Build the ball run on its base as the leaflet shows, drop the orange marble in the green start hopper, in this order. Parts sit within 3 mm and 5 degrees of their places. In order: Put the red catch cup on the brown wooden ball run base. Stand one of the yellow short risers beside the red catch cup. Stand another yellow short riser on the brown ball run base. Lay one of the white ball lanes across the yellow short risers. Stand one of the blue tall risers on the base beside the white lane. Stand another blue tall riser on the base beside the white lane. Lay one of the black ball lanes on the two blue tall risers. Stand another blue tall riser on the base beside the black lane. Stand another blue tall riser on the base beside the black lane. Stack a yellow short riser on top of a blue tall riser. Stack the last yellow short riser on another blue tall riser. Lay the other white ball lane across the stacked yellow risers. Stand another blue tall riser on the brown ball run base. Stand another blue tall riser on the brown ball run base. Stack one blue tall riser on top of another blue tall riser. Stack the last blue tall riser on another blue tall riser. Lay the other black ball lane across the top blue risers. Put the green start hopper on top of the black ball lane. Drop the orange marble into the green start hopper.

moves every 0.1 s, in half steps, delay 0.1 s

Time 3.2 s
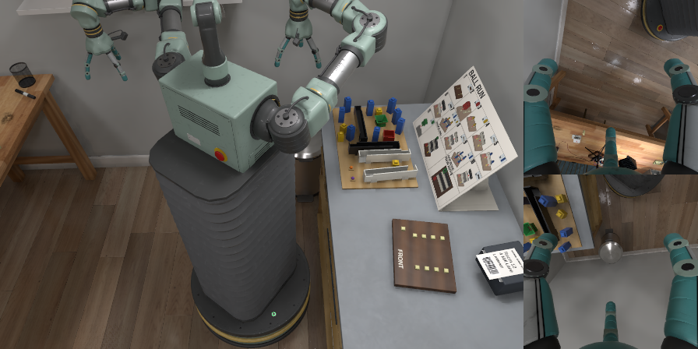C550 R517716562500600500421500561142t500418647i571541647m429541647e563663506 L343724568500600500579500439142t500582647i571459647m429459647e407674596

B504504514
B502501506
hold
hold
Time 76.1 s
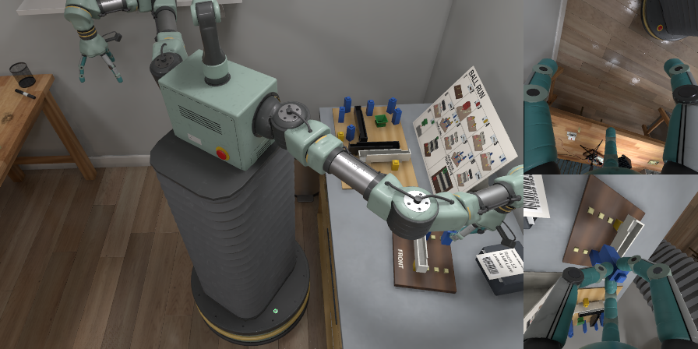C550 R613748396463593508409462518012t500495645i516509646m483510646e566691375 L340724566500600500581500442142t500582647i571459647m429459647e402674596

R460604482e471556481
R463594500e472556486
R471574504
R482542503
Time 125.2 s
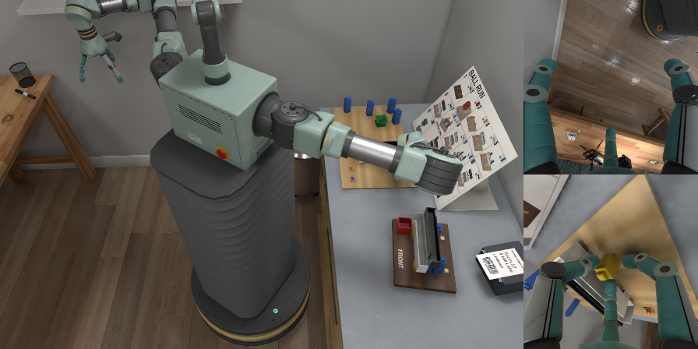C550 R599784489506589545408523467036t500475646i523513646m478513647e588692404 L340724566500600500581500441142t500582647i571459647m429459647e401674597

hold
Rt500504501i497498501m505497500
hold
Rt500505500i496498500
Rt500506500i495497500m505497500
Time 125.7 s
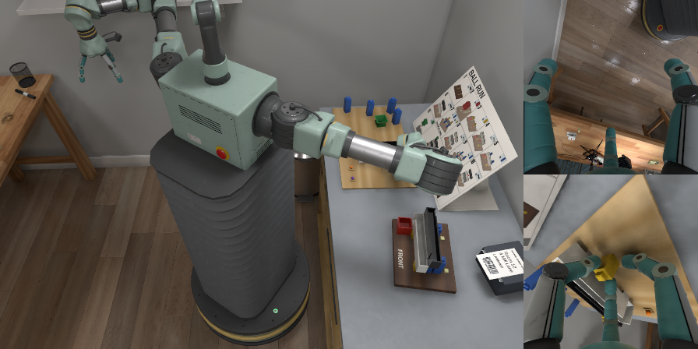C550 R598784489506589545408523467030t500477647i521512647m481511647e588692404 L340724566500600500581500442142t500582647i571459647m429459647e401674597

Rt500506500i495497500m505497500
Rt500501500i495497500m501499500
Rt500499499i495497500
Ri495497500
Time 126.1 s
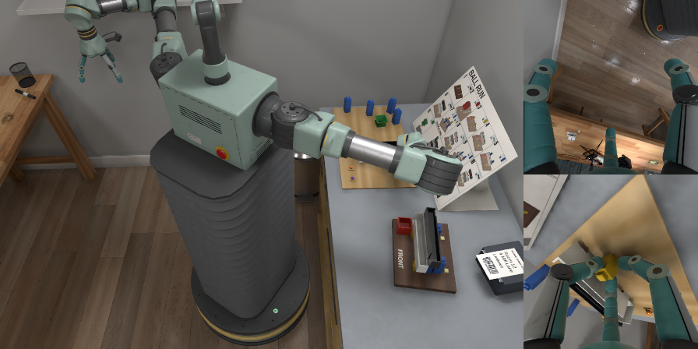C550 R599784489506589545408523467023t500480648i516509647m483511648e588692404 L340724566500600500581500442142t500582647i571459647m429459647e401674597

Ri495497500m500499499
Ri495497500
Ri495497499
Ri495497500
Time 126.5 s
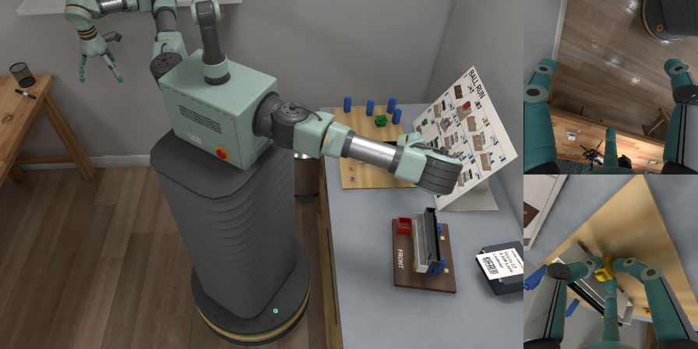C550 R598784489506589545408523467020t500479647i510506647m482511647e588692404 L340724566500600500581500442142t500582647i571459647m429459647e401674597

Ri495497500
Rt500503499i497498498m504497498
Rt500508497i493496494m510494495
Rt500511495i490494492m514493493
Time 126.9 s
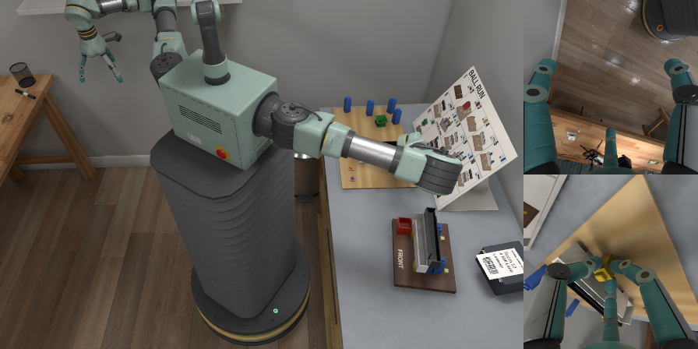C550 R598784489506589545408523467017t500479647i506504647m482510647e588692404 L340724566500600500581500442142t500582647i571459647m429459647e401674597

Rt500510496m512493494
Ri492495495
Rm510492495
Ri491495494
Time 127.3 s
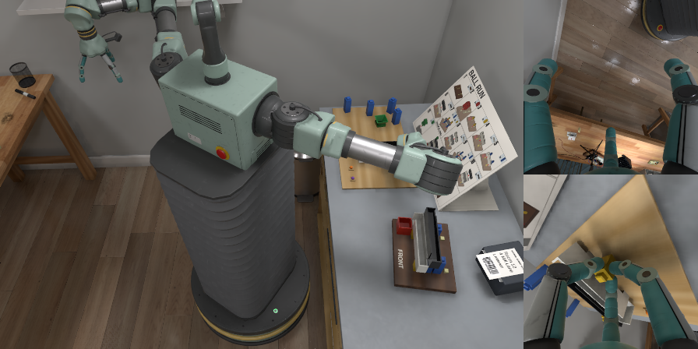C550 R598784489506589545408523467013t500481646i505503645m484510646e588692404 L340724566500600500581500442142t500582647i571459647m429459647e401674597

Rm511491494
hold
R499490496500498500500
R503470488500494500500
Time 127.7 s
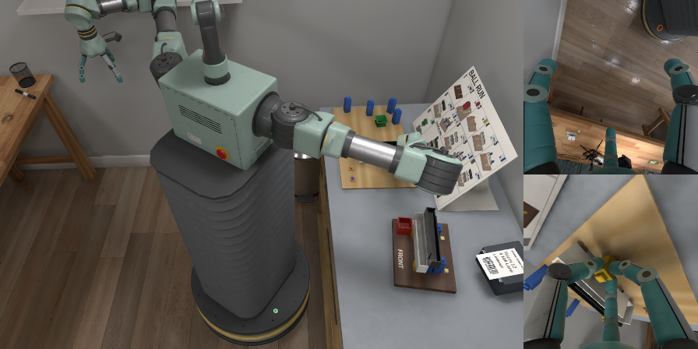C550 R598784489506589545408523467013t500481646i505503645m484510646e588692404 L340724566500600500581500442142t500582647i571459647m429459647e401674597

R507452472496486498500
R516444447492472496500
R521444423488458494500
R526444407485448493500
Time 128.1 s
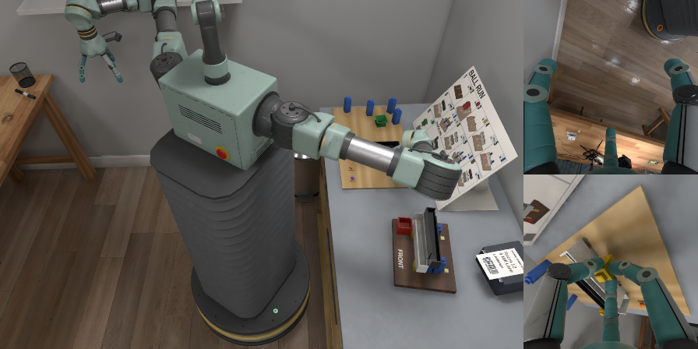C550 R600777483503590543413523457013t500481646i505503645m484510646e583691395 L340724566500600500581500442142t500582647i571459647m429459647e401674597

R529442400485440493500t500511495i490494494m512490493
R531442393486434495500t500512494i488493492m514489492e463502453
R533440389488430497500t500513494e468504459
R533440389490430500500m515489491
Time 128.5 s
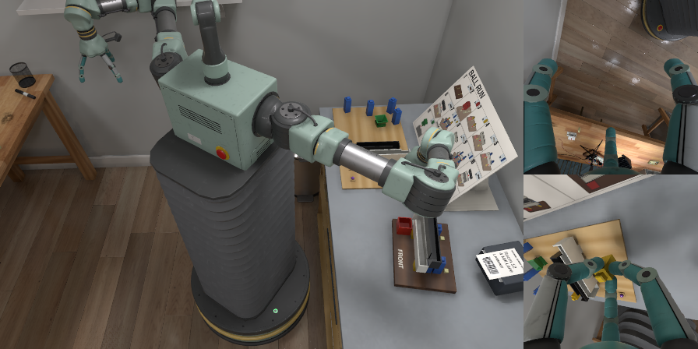C550 R605769467495593535431522431013t500481646i505503645m484510646e578690387 L340724566500600500581500442142t500582647i571459647m429459647e401674597

R534440386490430500500
R534440386494428502500
R535440385495428504500
R536440387496428505500
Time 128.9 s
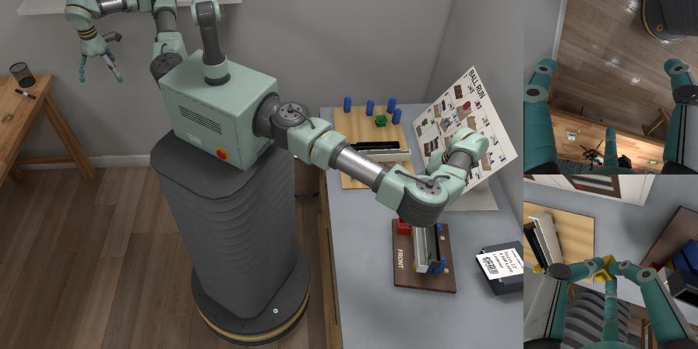C550 R610759448482595525465518408012t500481646i505503645m484510646e573690382 L340724566500600500581500442142t500582647i571459647m429459647e402675597

R536442387499430506500
R534454386500430507500
R529472390503432510500m514488491
R514518418501448509500
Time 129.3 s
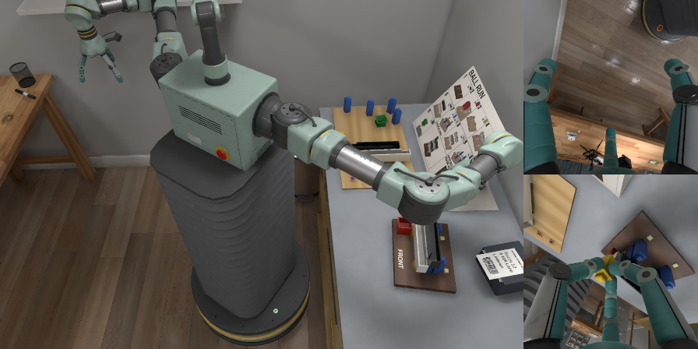C550 R616749428470594515505518402012t500481646i505503645m484510646e574687382 L340724566500600500581500442142t500582647i571459647m429459647e402675597

R500566453499468506500
R491586481
R489578495e506516508 Le503498500
R492548499i489494493
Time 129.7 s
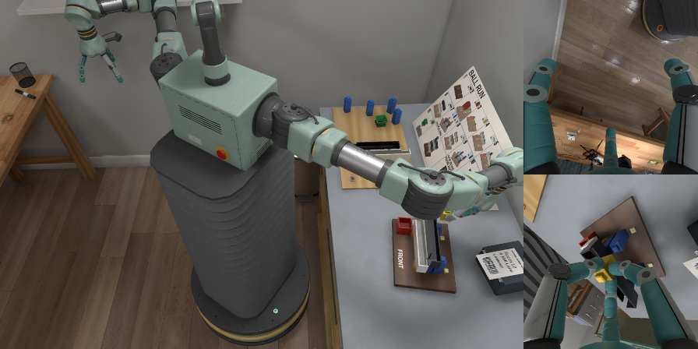C550 R617756417463593508528519406012t500481646i505503645m484510646e576686385 L340724566500600500581500442142t500582647i571459647m429459647e402675597

hold
hold
hold
R497498500502498499500
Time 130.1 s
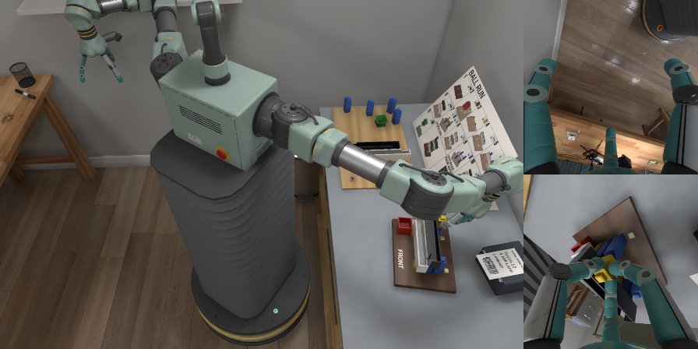C550 R616763417463593508528519406012t500481646i504503645m484510646e576688385 L340724566500600500581500442142t500582647i571459647m429459647e402674596

R496500501502496499500
R494504499
R496506498
R497508500
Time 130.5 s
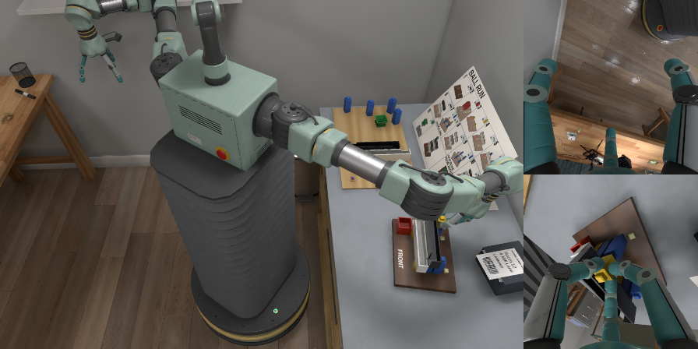C550 R616763417464593508530519406012t500481646i504503645m484510646e576688385 L340724566500600500581500442142t500582647i571459647m429459647e402674596

R497508500i490494493m514487491
R497508500
R499508498
R499506498t500509496i495497498m510490495
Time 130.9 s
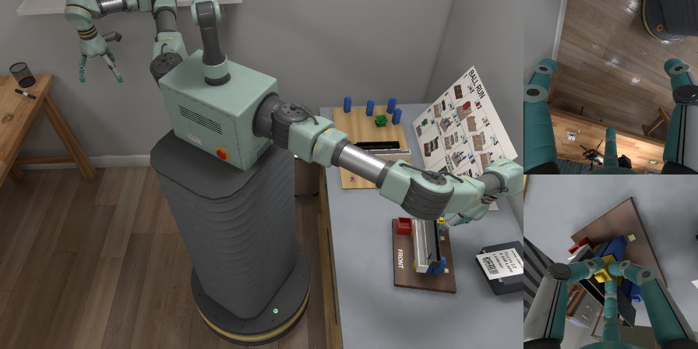C550 R616765417464593507530519406012t500481646i504503645m484509646e576688385 L340724566500600500581500442142t500582647i571459647m429459647e402674596

R499504498
Rm510490494
Ri495497497
Rt500511495i493496495m512489492
Rt500512494i491495494m513488491
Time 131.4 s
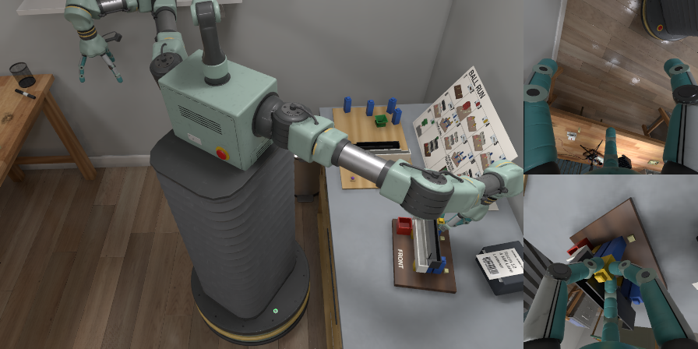C550 R616766417464593508530519406012t500481646i504503645m484509646e577688386 L340724566500600500581500442142t500582647i571459647m429459647e402674596

Rt500513494i490494493m515487491
Rt500510496i493496496m511490494
R497498500t500503499i498499499m504497499
R497496500t500499500i501501500m499500500
Rt500498500i502501500m498501500
Rt500497500i503502500m497501500
Rt500496500i504502500m497502500
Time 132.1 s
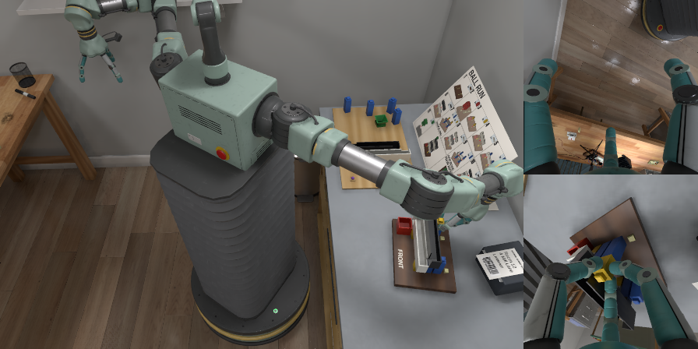C550 R616766417464593507530519406017t500479646i506504645m482510647e576688386 L340724566500600500581500442142t500582647i571459647m429459647e402674596

Rt500493500i514508501m494504500
Rt500496500i514508501m496503500
Rt500499500i512507501m498501500
R499494498
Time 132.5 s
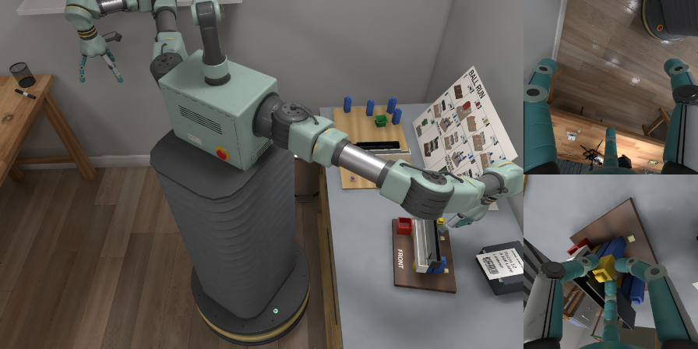C550 R616766417464593507530519406031t500473646i515509646m477513647e576688386 L340724566500600500581500442142t500582647i571459647m429459647e402674596

R499472498
R497448502
R489422518i501500500
R478414538500498500500
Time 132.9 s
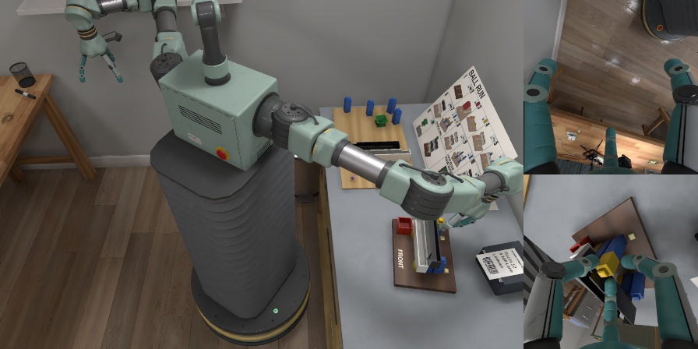C550 R616762417464593508530519406036t500474646i522513646m477513647e576688385 L340724566500600500581500442142t500582647i571459647m429459647e402674596

R462440570501496502500
R449478597500494503500
R440506615501494504500
R438518619500494503500
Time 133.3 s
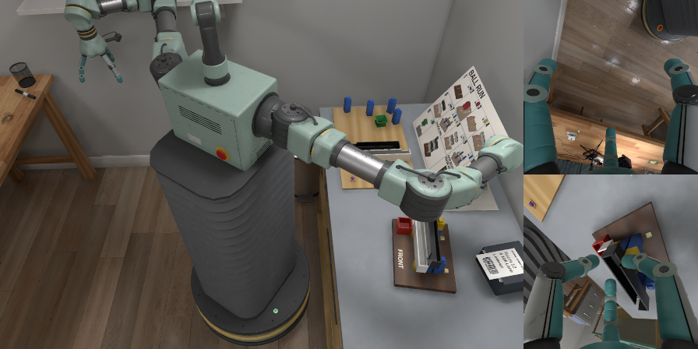C550 R611752427464593507532519407036t500474646i522513646m477513647e575686384 L340724566500600500581500442142t500582647i571459647m429459647e402674596

R438520619500494503500
R437520618500494503500
R437520618501494504500
R437520618502494503500
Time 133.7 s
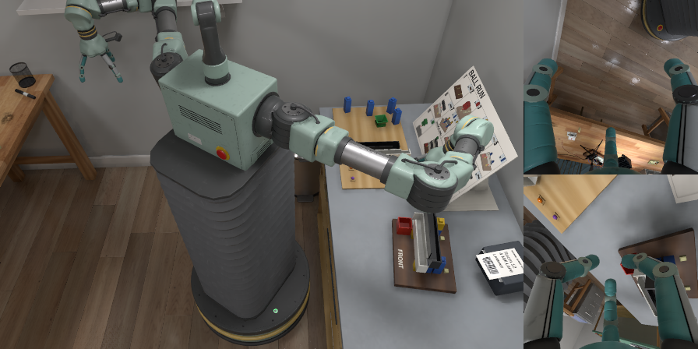C550 R600756448462592505535519408036t500474646i522513646m477513647e581688391 L340724566500600500581500442142t500582647i571459647m429459647e402674596

R438520619502494503500
R438518619502494503500e545512586
R438518619501494504500e544512594
R439518616501494502500e541510604
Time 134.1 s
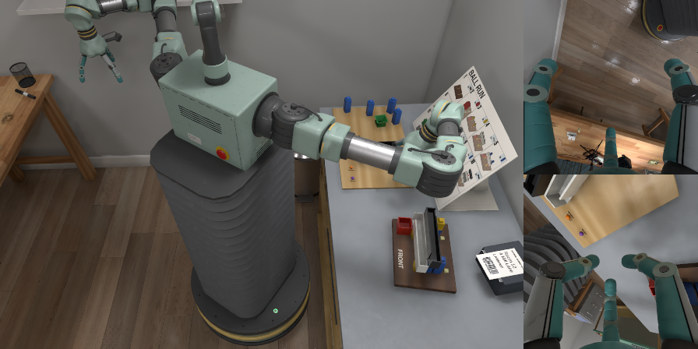C550 R588760472459591503538520410036t500474646i522513646m477513647e590691408 L340724566500600500581500442142t500582647i571459647m429459647e402674596

R439520616501494502500
R439520616501494502500
R437520618502494503500
R438520619502494503500
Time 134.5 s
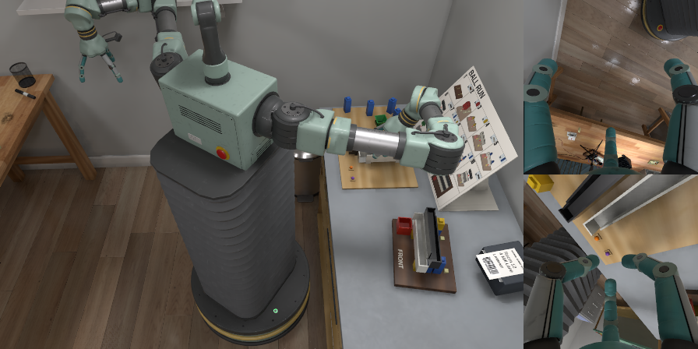C550 R579763490458591502541521411036t500474646i522513646m477513647e594693422 L340724566500600500581500442142t500582647i571459647m429459647e401674596

R440520618502494503500
R440520618502494503500
R440520615500494503500
R443518608501494502500
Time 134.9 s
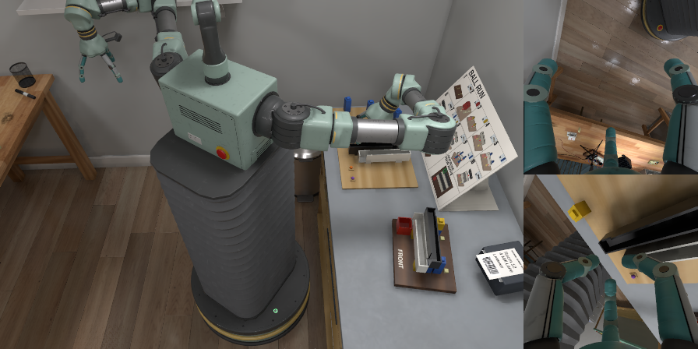C550 R569767512456590500544522413036t500474646i522513646m477513647e597697443 L340724566500600500581500442142t500582647i571459647m429459647e401674596

R452514590501496502500
R462510567501496502500
R478504538
hold
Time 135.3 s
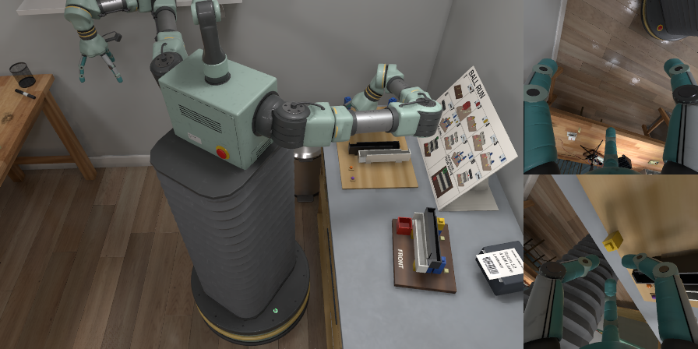C550 R559771530455589498547522415036t500474646i522513646m477513647e594702463 L340724566500600500581500442142t500582647i571459647m429459647e401674596

hold
hold
hold
hold
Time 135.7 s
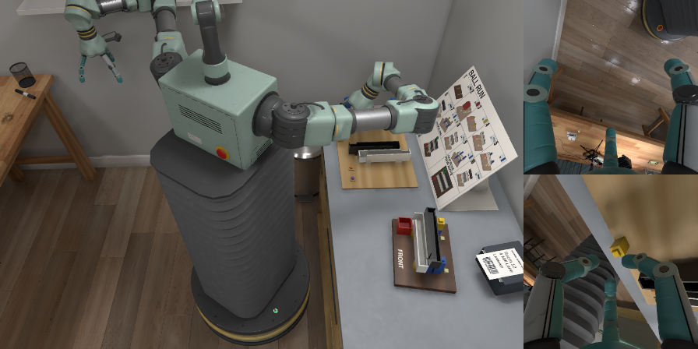C550 R559771531455589498547522415036t500474646i522513646m477513647e594702464 L340724566500600500581500442142t500582647i571459647m429459647e401674596

hold
hold
R502498496
hold
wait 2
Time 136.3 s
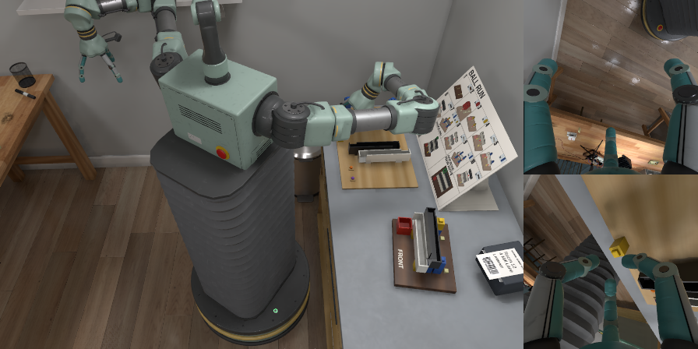C550 R559771531455589498547522415036t500474646i522513646m477513647e594702463 L340724566500600500581500442142t500582647i571459647m429459647e401674596

R500516497
R500532497
R499552496
R500558497
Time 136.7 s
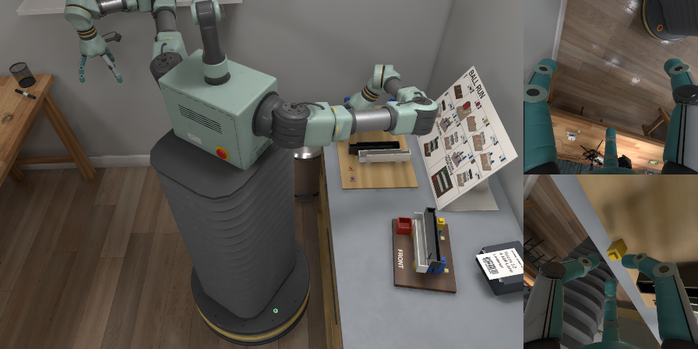C550 R559774531455589498547522415036t500474646i522513646m477513647e594703464 L340724566500600500581500442142t500582647i571459647m429459647e401674596

R500554497
R499542498
R500524497
R500510497
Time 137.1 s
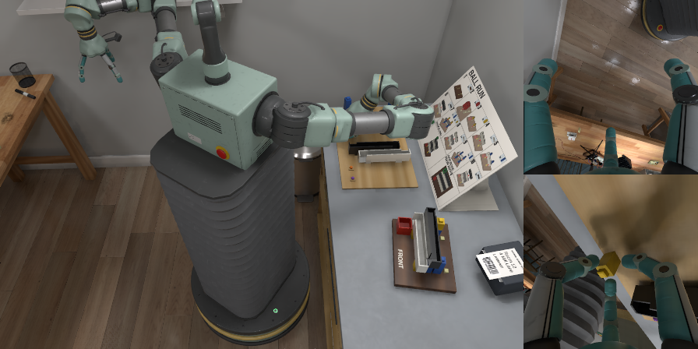C550 R559783531455589498547522415036t500474646i522513646m477513647e593708465 L340724566500600500581500442142t500582647i571459647m429459647e401674596

hold
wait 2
Rt500504500i496498500m504498500
hold
Rt500504500i496498500m504498500
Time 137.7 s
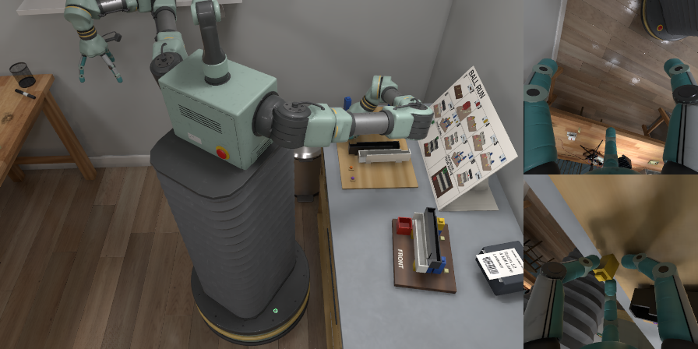C550 R559784531455589498547522415033t500476646i521512647m479512647e592709465 L340724566500600500581500442142t500582647i571459647m429459647e401674596

Rt500504500i496498500m504498500
Rt500504500i496498500m504498500
Rt500504500i496498500m504497500
Rt500499500i496498500m500500499
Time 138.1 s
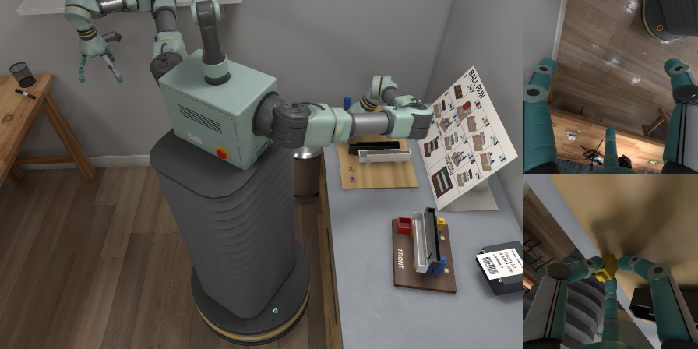C550 R559784531455589498547522415023t500480647i516509647m483511647e592709465 L340724566500600500581500442142t500582647i571459647m429459647e401674596

Ri496497500m500500499
Ri496497500
Ri496497500
Ri495498500
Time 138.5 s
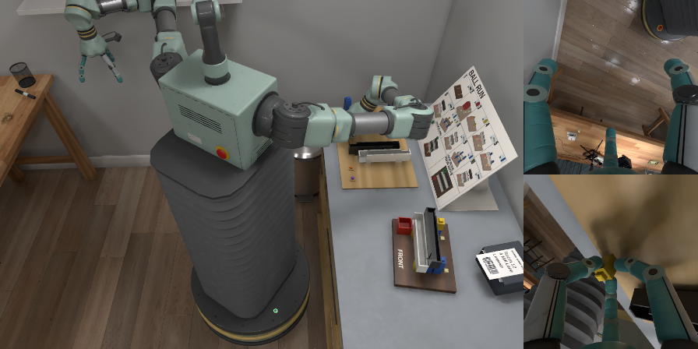C550 R559784531455589498547522415021t500478647i512507647m482511646e592709465 L340724566500600500581500442142t500582647i571459647m429459647e401674596

Ri495498500
Ri495498500
Ri495497500
Rt500503499i497498498m503498499
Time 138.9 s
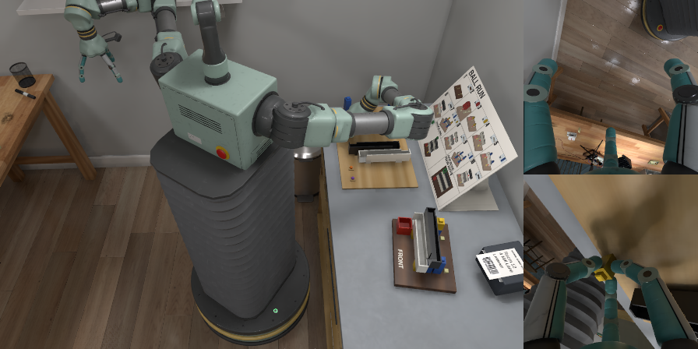C550 R559784531455589498547522415018t500478647i507504647m482511646e592709465 L340724566500600500581500442142t500582647i571459647m429459647e401674596

Rt500507497i493495494m508495496
Ri494496495m507495497
Rt500507497i494496495m508495496
Rt500508497i493496496m509494496
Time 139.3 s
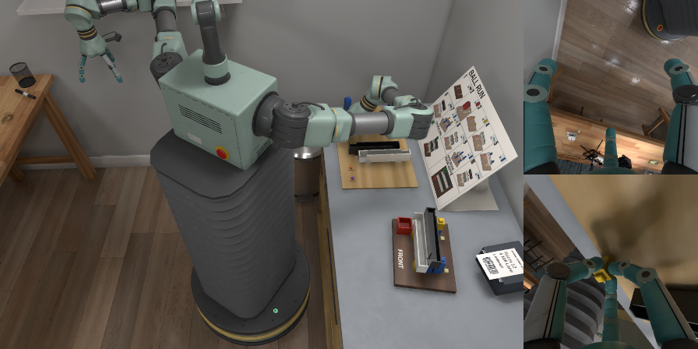C550 R559784531455589498547522415013t500480646i504502645m484510646e592709465 L340724566500600500581500442142t500582647i571459647m429459647e401674596

Ri492496495m510493495
Rt500508497
hold
Rt500509497m510493495
Rt500509496
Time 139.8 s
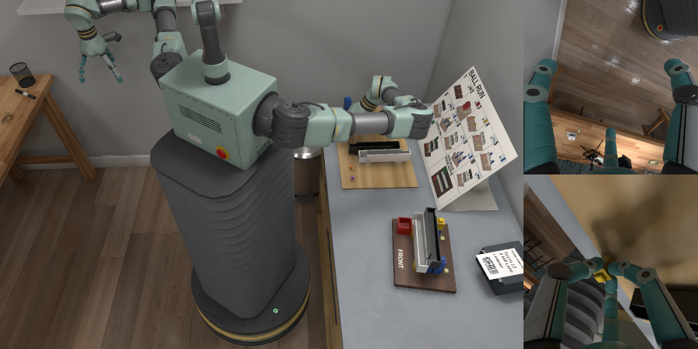C550 R559784531455589498547522415012t500481646i504502645m485510645e592709465 L340724566500600500581500442142t500582647i571459647m429459647e401674596

R499484498i491495494m511492494
R499460498t500509496m511491494
R503428488
R510404470502502499500t500510496
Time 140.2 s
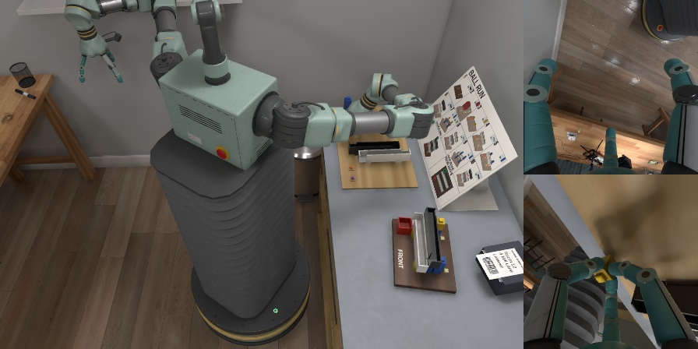C550 R559779531455589499547522415012t500481646i504503645m485510645e593706464 L340724566500600500581500442142t500582647i571459647m429459647e401674596

R522406439i490495494m512491493
R536430407500504500500t500510495m512490493
R544456381499504498500t500511495i489494493m513490492
R549470370499506498500m514489492
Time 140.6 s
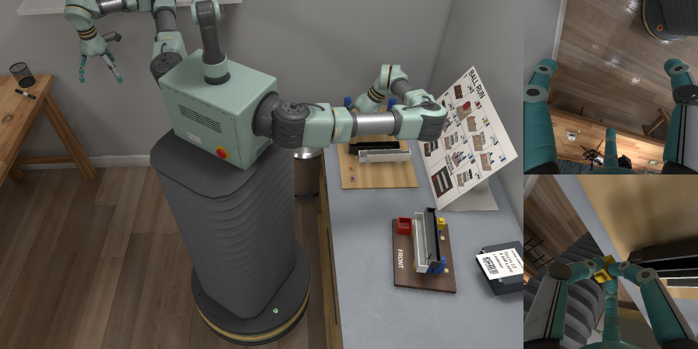C550 R563766520456590500546523414012t500481646i504503645m485510645e596699454 L340724566500600500581500442142t500582647i571459647m429459647e401674596

R549474367499506498500
R551476369499506498500i490494493
R551476369499506498500
R551476369499506498500
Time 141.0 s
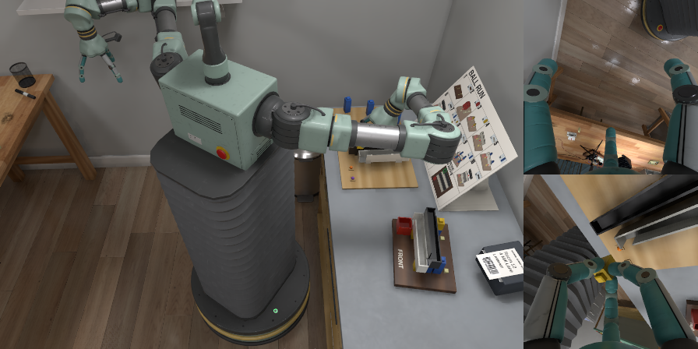C550 R572762497457590501543522412012t500481646i504502645m485510645e596695430 L340724566500600500581500442142t500582647i571459647m429459647e401674596

R551474369499506498500
R548474369498504497500
R549474370498504497500
R549476370498506497500
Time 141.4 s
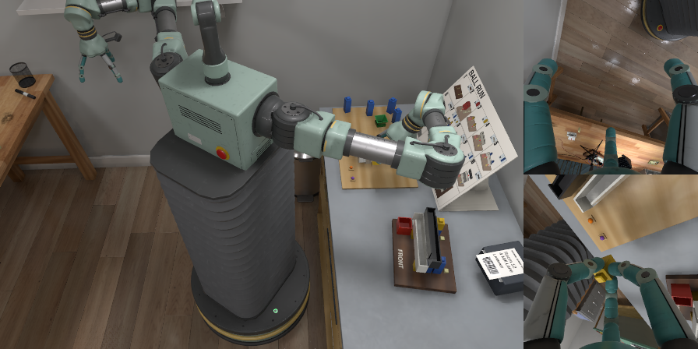C550 R581758474458591503540521411011t500481646i504502645m485510645e590691408 L340724566500600500581500442142t500582647i571459647m429459647e401674596

R551476369499506498500
R551476369500506497500i490495494
R548476369500506497500e446492423
R549476370e449494433
